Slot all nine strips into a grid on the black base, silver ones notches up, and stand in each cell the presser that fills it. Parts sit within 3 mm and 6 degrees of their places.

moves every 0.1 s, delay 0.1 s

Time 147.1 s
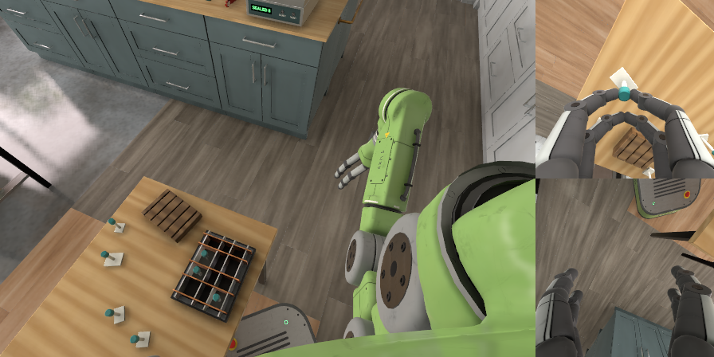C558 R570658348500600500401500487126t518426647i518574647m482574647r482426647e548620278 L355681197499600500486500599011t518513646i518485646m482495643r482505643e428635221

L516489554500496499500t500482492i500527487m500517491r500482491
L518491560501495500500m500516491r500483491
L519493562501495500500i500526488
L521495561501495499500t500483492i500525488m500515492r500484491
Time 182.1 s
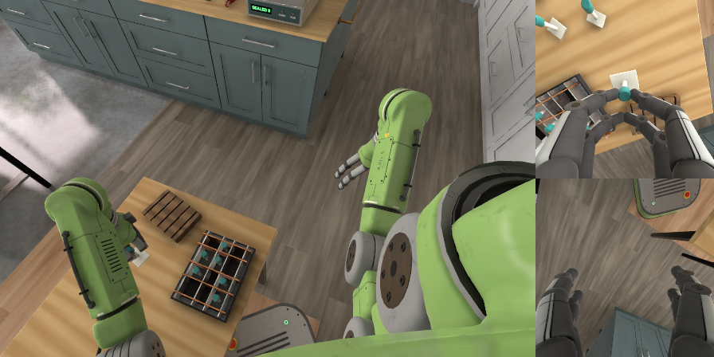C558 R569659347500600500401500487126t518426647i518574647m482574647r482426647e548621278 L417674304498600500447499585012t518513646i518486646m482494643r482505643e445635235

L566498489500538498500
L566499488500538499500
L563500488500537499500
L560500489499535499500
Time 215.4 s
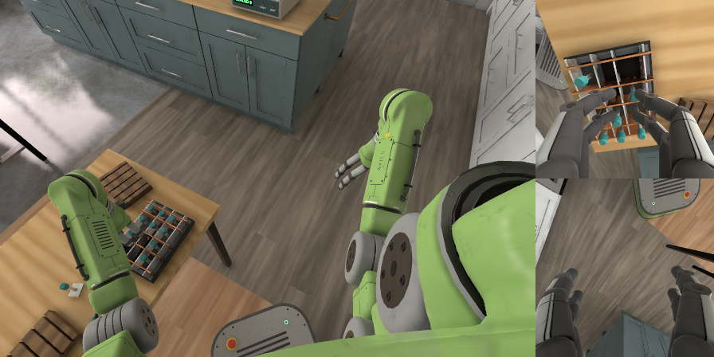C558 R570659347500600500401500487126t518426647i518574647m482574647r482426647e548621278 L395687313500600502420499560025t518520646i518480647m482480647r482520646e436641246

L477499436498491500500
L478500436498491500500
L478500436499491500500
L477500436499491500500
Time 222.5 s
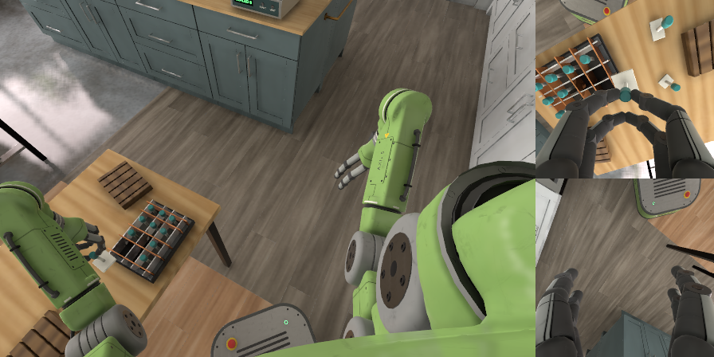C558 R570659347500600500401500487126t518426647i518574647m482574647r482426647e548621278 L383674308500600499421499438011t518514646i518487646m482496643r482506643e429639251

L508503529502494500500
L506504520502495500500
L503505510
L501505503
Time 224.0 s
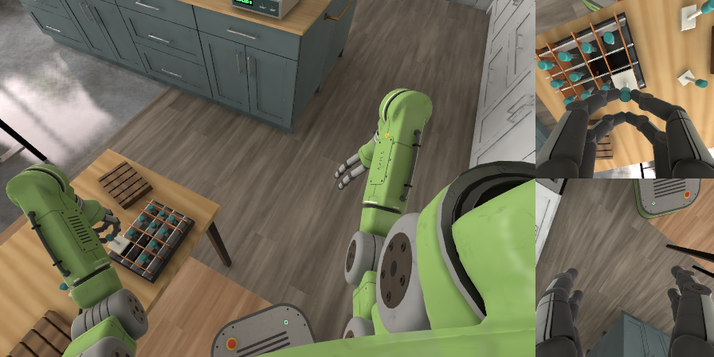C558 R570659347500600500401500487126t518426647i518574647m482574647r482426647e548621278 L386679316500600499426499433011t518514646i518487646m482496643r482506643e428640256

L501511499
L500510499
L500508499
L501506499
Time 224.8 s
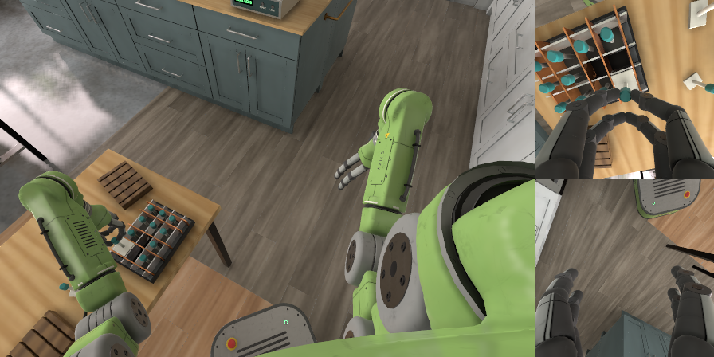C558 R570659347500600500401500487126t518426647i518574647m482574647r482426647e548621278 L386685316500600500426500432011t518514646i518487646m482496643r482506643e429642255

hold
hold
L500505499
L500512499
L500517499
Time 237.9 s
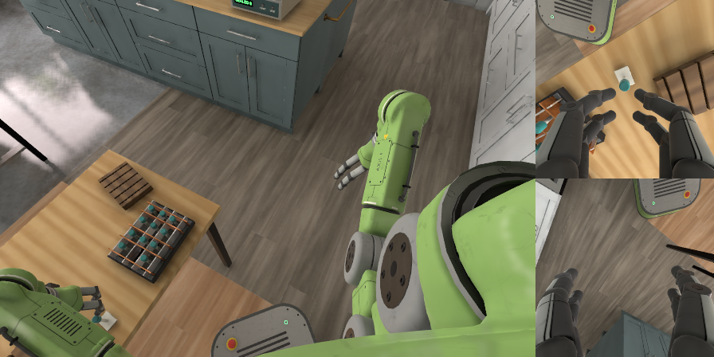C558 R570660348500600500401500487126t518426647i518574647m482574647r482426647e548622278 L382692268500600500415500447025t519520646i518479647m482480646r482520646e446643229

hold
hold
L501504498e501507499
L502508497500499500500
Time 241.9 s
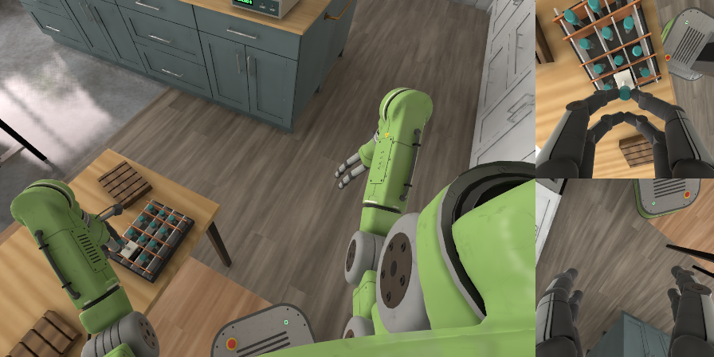C558 R570658347500600500401500487126t518426647i518574647m482574647r482426647e548621278 L394677305500600500563500422012t519514647i518486647m482494643r482505643e435641246

hold
Lm500509495r500491495
hold
L501501498500498500500t500487494i500520492m500509496r500491496
L503503496500495500500
L504506496500494500500t500486494i500521491m500510496
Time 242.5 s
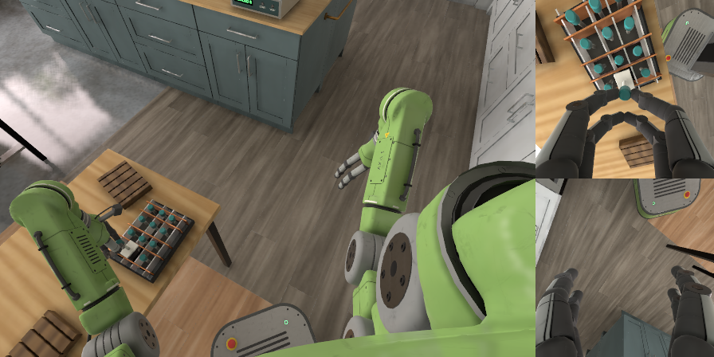C558 R570658347500600500401500487126t518426647i518574647m482574647r482426647e548621278 L394677305500600500565500424012t519514647i518486647m482494643r482505643e436642245

L503509497
L502510498
L501511499
L500510499t500487495i500520492m500508496r500491496
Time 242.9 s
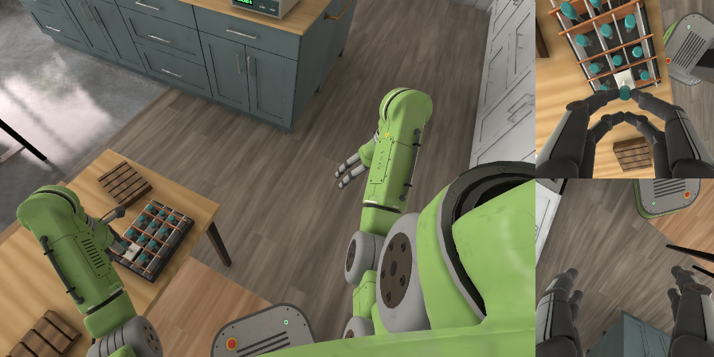C558 R570658347500600500401500487126t518426647i518574647m482574647r482426647e548621278 L395681304500600500568500426012t519514647i518486647m482494644r482506644e437644244

L500508499
L500506498i500519492r500492496
L500505499m500507496
L500504499t500488495i500518493m500506497r500493497
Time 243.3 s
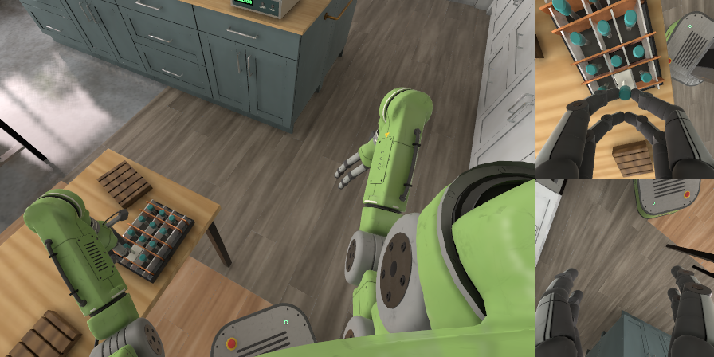C558 R570658347500600500401500487126t518426647i518574647m482574647r482426647e548621278 L395684304500600500568500426012t519514647i518486647m482494644r482506644e437645244

Li500517493
Lr500494497
hold
Lm500506497
L500502499
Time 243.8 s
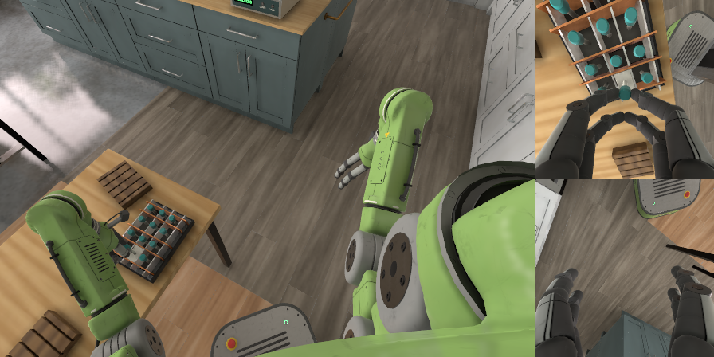C558 R570658347500600500401500487126t518426647i518574647m482574647r482426647e548621278 L395685304500600500568500426012t519514647i518486647m482494643r482506644e437645243

L500508499
L500514499
L500518499
L501518499
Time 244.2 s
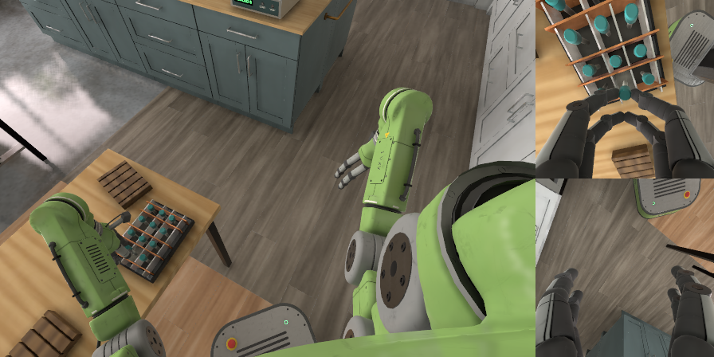C558 R570658347500600500401500487126t518426647i518574647m482574647r482426647e548621278 L395690304500600500568500426012t519514647i518486647m482494643r482506643e438646243

L501514499
L500509499t500494498i500509497m500503499r500497499
L500505499t500499500i500501500m500501500r500499500
Lt500501500i500499500m500499500r500501500
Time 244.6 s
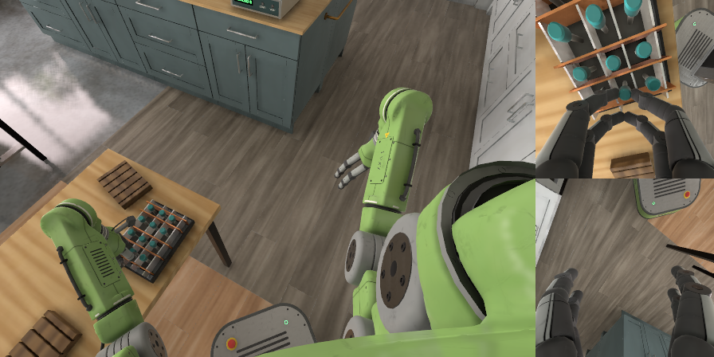C558 R570658347500600500401500487126t518426647i518574647m482574647r482426647e548621278 L395694304500600500568500426013t519515647i518486647m482493644r482506644e438647242

Lt500501500i500498500m500498500r500502500
Lt500502500i500498500m500498500r500502500
Lt500503500i500498500m500497500r500503500
Lt500504499i500496499m500493501r500507501
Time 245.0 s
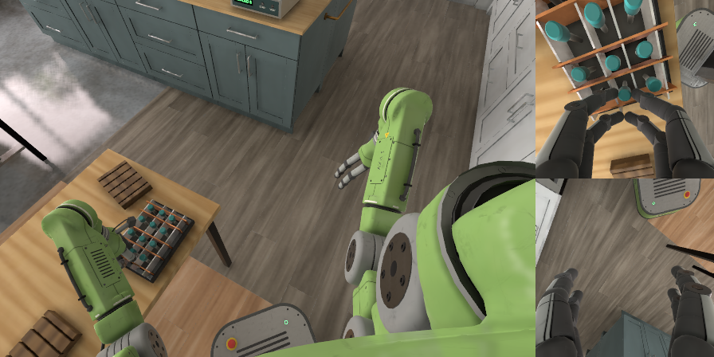C558 R570658347500600500401500487126t518426647i518574647m482574647r482426647e548621278 L395695304500600500568500426019t519517647i518483648m482491644r482509644e438647242

Lt500502499i500497499m500492502r500508502
Li500499499m500493502r500508502
L500495499
L500490499i500499500m500497501r500504501
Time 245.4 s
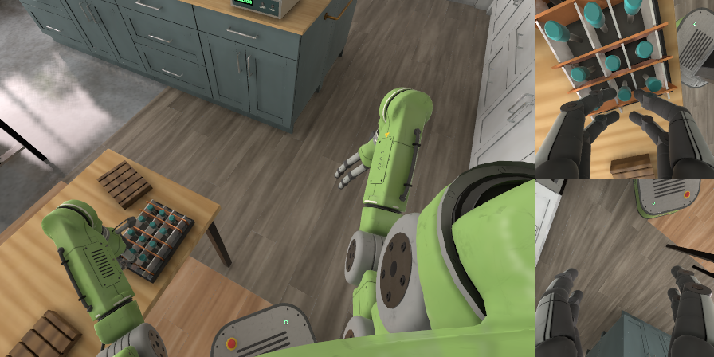C558 R570658347500600500401500487126t518426647i518574647m482574647r482426647e548621278 L395694304500600500568500426023t519519646i518481647m482483646r482517646e438647242

L500478499t500506500i500494500m500492501r500508501
L500464500t500512500i500488500m500487500r500513500
L502453505t500516500i500484500m500483500r500517500
L506448512t500513500i500486500m500486500r500514500
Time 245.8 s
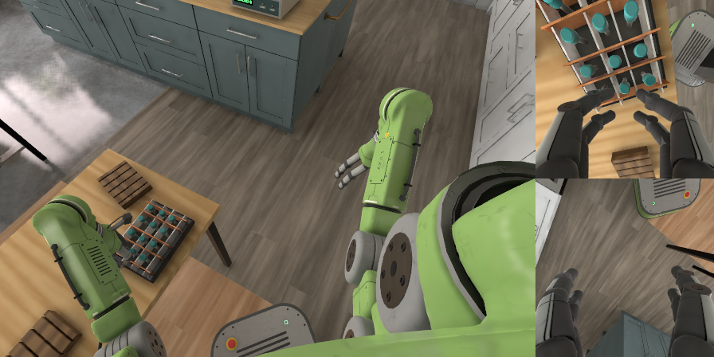C558 R570658347500600500401500487126t518426647i518574647m482574647r482426647e548621278 L396682305500600500568500426044t519531646i518470647m482471646r482529647e437644244

L509452521m500491500
L512461526i500496500
L513474527
L512484525
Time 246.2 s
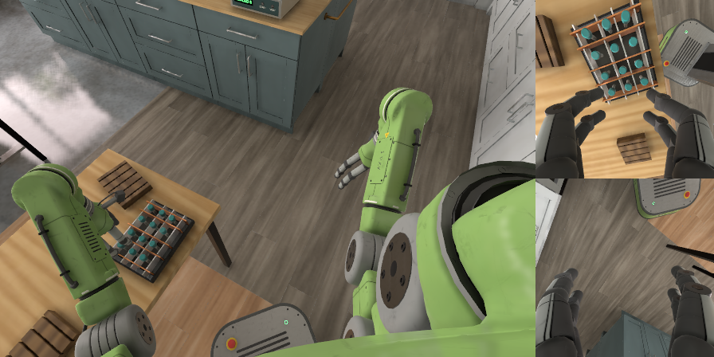C558 R570658347500600500401500487126t518426647i518574647m482574647r482426647e548621278 L399667313500600500568500426060t519538646i518462647m482463647r482537647e435631252

Re500501500 L509492518e499488512
L505496512e500493509
L503498506e500497505
Le500501503
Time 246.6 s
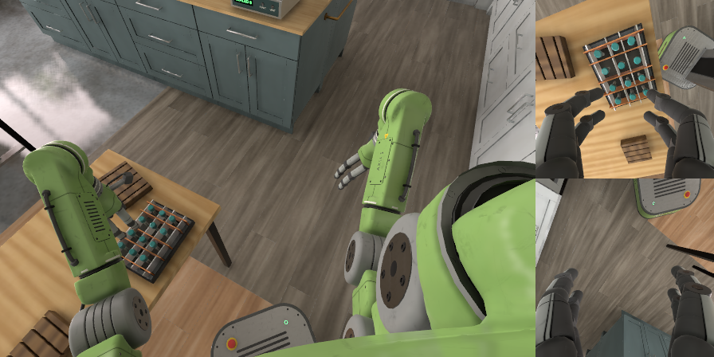C558 R570659347500600500401500487126t518426647i518574647m482574647r482426647e548622278 L403665320500600499568500426060t519538646i518462647m482462646r482538647e434629255

L500499499
hold
hold
hold
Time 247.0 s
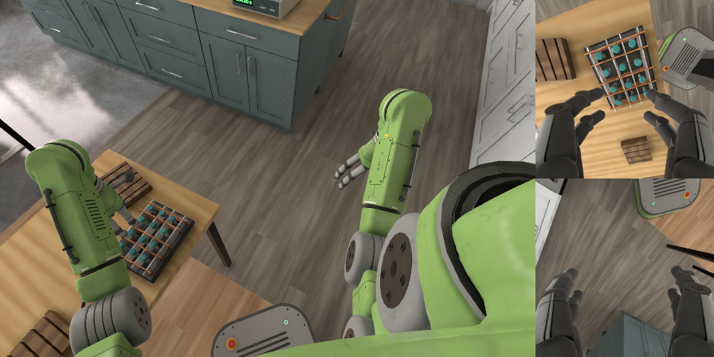C558 R570659347500600500401500487126t518426647i518574647m482574647r482426647e548622278 L403665320500600500568500426060t519538646i518462647m482462646r482538647e434629255

hold
hold
hold
hold
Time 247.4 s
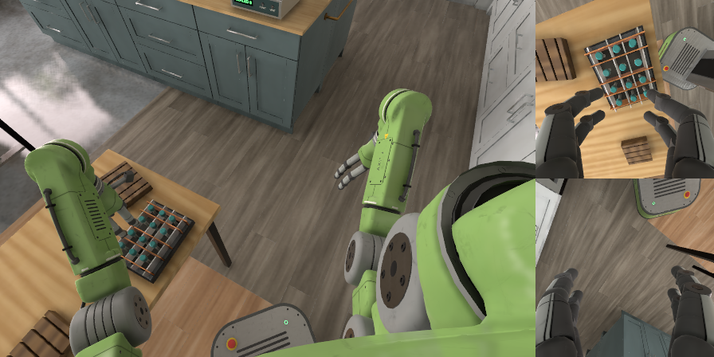C558 R570659347500600500401500487126t518426647i518574647m482574647r482426647e548622278 L403665320500600500568500426060t519538646i518462647m482462646r482538647e434629255

hold
hold
hold
hold
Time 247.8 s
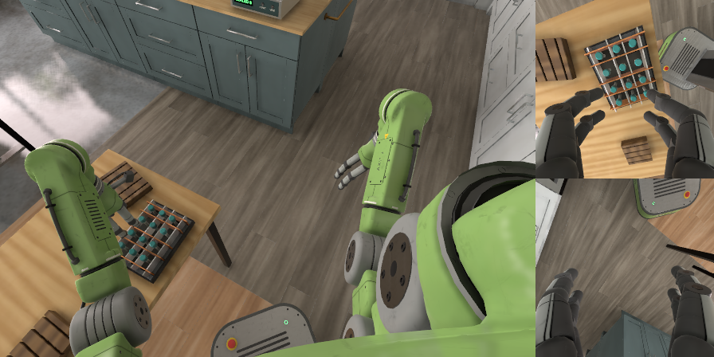C558 R570659347500600500401500487126t518426647i518574647m482574647r482426647e548622278 L403665320500600500568500426060t519538646i518462647m482462646r482538647e434629255

done
